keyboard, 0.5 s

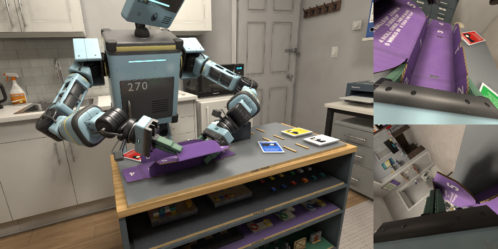R -38 232 555, 90 35 -26, -21 87 45, 2. L 26 316 714, -75 55 -35, -42 1 91, 106. Base. Camera 343, -2 28 96, 100 5 0

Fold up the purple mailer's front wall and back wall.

R> a9 r51 w13 i23 j10 z22 L> x3
